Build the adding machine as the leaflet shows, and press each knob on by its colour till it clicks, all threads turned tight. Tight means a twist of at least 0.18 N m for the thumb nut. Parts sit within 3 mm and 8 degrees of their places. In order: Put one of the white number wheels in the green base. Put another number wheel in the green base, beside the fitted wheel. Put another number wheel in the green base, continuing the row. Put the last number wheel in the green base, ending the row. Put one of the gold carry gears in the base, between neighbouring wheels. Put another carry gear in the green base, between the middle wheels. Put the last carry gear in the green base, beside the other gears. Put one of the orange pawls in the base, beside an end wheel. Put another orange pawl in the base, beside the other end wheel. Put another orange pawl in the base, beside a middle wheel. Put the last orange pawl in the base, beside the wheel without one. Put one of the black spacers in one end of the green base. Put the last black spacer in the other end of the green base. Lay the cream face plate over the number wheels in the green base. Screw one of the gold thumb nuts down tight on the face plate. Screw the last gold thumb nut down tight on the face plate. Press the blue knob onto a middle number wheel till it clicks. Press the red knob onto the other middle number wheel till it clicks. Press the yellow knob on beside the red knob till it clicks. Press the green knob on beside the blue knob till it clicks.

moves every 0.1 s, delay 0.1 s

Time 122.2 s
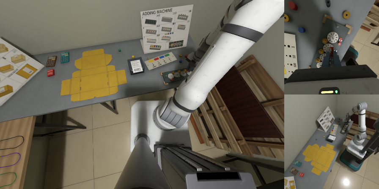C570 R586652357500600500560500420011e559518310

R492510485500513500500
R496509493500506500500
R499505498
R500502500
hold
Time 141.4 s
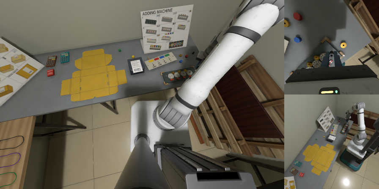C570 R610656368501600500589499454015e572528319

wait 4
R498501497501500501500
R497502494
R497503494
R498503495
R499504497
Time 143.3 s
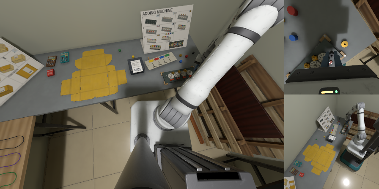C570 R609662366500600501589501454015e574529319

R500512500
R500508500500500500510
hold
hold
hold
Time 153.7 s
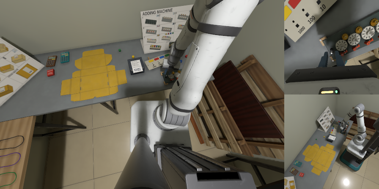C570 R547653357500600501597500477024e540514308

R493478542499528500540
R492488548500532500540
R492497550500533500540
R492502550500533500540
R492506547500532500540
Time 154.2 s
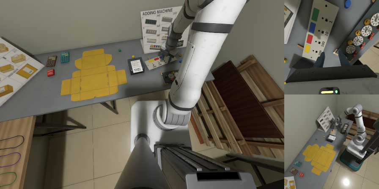C570 R542647381500600499569499428054e538519318

R493510541500528499540
R495516530501520499540
R497519519501513500538
R499516508
R500510502501502500500
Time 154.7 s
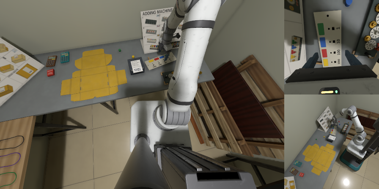C570 R540654396500600499541499409095e537527330

R500505500
hold
hold
hold
hold
R500504500
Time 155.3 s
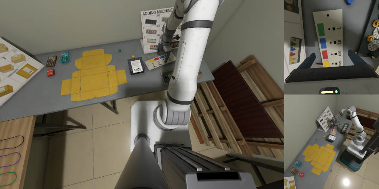C570 R540656396500600500541500409110e537529332

R500510500
R500517500500500501500
R499522501
R500520501
R500515500
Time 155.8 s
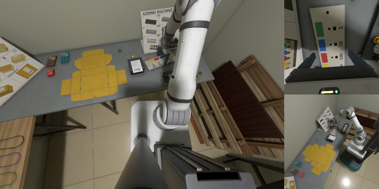C570 R540664396500600500540500409110e537532336

R500510499
R500508500
R500506501
R500505500
hold
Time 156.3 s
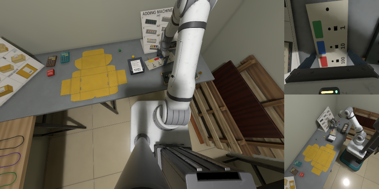C570 R540669396500600500541500409110e538536340

hold
R500500500500499500460
R500500500500499500460
R500500500500500500460
R500500500500501500460
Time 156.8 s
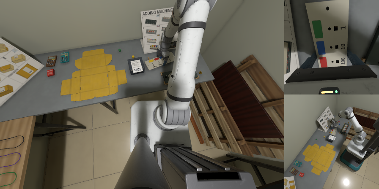C570 R540670396500600500541500409100e538536340

R500500500500500500490
R500500499500500500490
R500500499500500500490
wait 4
R500495500
R500488500
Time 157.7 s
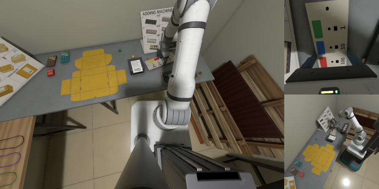C570 R540670396500600500541500409100e538536339

R502479499
R506471497501501500500
R517468491500503500500
R528469484500505500500
R538479477500507500500
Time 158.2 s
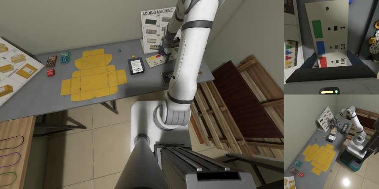C570 R543658394500600500539500408100e539529332

R544489474500508500500
R545498474499508500500
R543502476499507500500
R535506480500506499500
R526509485500505499500
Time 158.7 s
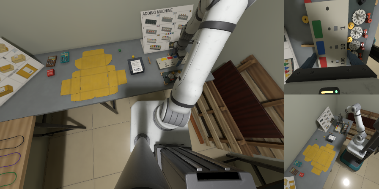C570 R566653381499600500526500404100e550523322

R515510491
R507509496
R502505499
hold
hold
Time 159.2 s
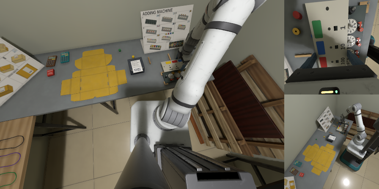C570 R574658377500600500522500402100e555525323

hold
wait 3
R501500495
R503501488
R505501478
R506502470
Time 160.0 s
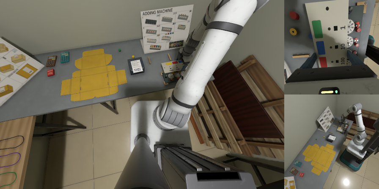C570 R575658373500600500522500402100e555524322

R506502470
R506501474
R504501482
R503500488
hold
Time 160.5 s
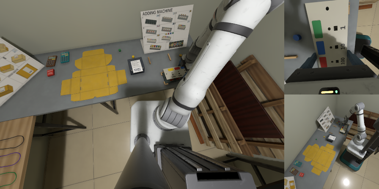C570 R578659360500600500522500402100e557521316

hold
hold
R500502499
R500504499
R500504500
R500503500
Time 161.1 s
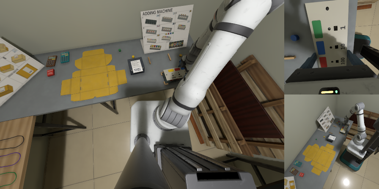C570 R578661359500600500522500402100e558521317

R500503500
R500503500
R500502500
hold
hold
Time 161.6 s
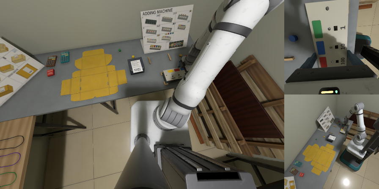C570 R578662359500600500522500402100e558522318

R500502500
R500505500
R500505500
R500504500
hold
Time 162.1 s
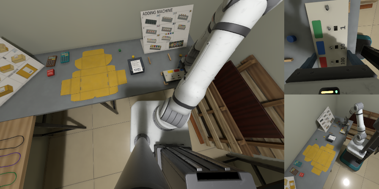C570 R578664359500600500522500402100e559523319

hold
R500501500500500500510
R500501500500500500509
hold
hold
hold
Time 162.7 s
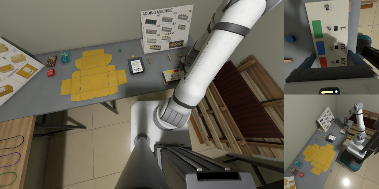C570 R578665359500600500522500402109e559524320

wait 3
R500493500
R502485500
R511479501500499500500
R524478503500497500460
R539484505500495500460
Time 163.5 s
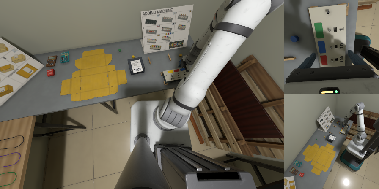C570 R582658360500600500523500403109e559520314

R549492507500495500460
R554499508500494500460
R554502508500494500460
R551506506500494500460
R546511506500495500462
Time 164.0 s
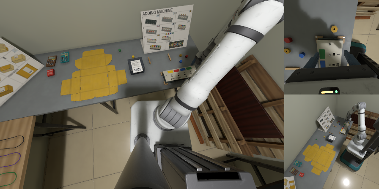C570 R606655363499600500532500405080e570525315

R534517505500496499500
R522520503501497499500
R510517501
R503512500
R499506500
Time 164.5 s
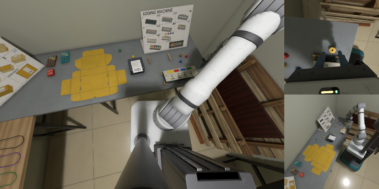C570 R622664365499600500539501408042e581534320

hold
hold
hold
hold
R501500500499502500493
R501500500499503500500
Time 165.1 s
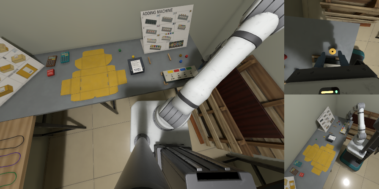C570 R622665365500600500538500408042e582535320

R502501499500506500500
R502501499500508499500
R502504499500506499500
R501507500500504500500
R500508499
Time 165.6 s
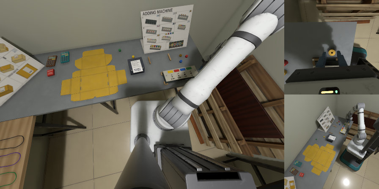C570 R623667365500600500528500404035e583535321

R500508499
R500508500
R500506500
R500503500
hold
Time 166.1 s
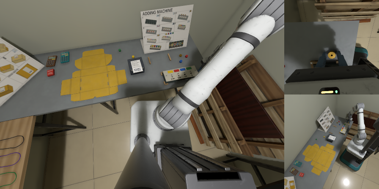C570 R623671365500600500527500404035e584538322

hold
R500500500500500500465
hold
hold
hold
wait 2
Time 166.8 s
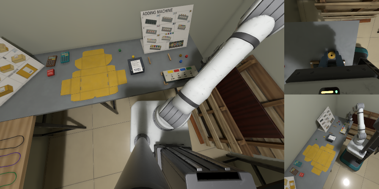C570 R623671365500600500527500404023e584538323

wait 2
R500493500
R500484500
R499470500500496500500
R498461500500491500500
R496464500500479500500
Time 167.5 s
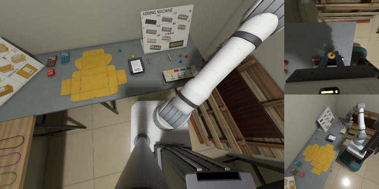C570 R623664365500600500529500404023e582534320

R494474499500468501500
R494486500500463501500
R494494500500462500500
R494499500500462500500
R494500500500462500500
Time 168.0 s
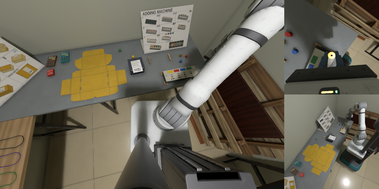C570 R619652365500600500581500441023e575527315

R493500500500462500500
R493500500501462500500
R493500500501462501500
R494499499500463501500
R494499499500463500500
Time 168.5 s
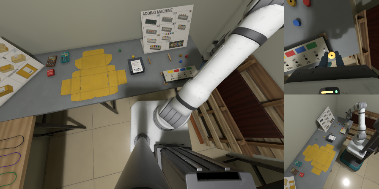C570 R616652365500600500600500502023e574526315

R493500500500462500500
R493500500500462500500
R494500500500462500500
R493500500501462500500
R493500500501462500500
